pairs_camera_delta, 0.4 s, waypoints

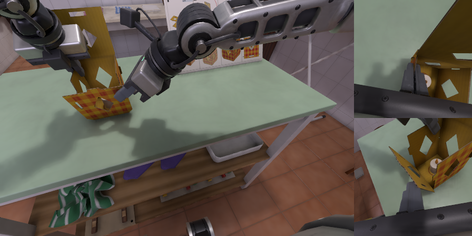R -128 -52 338, -76 39 51, 10 -72 69, 0. L -263 -124 393, -16 25 96, 95 -23 21, 1. Base. Camera 312, 0 -69 -72

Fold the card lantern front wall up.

R: position x=-23 y=-27 z=+16 rotation rx=+0.0 ry=+0.0 rz=+0.2 | L: position x=+0 y=+0 z=+0 rotation rx=-0.1 ry=+0.0 rz=-0.1 grip=-1
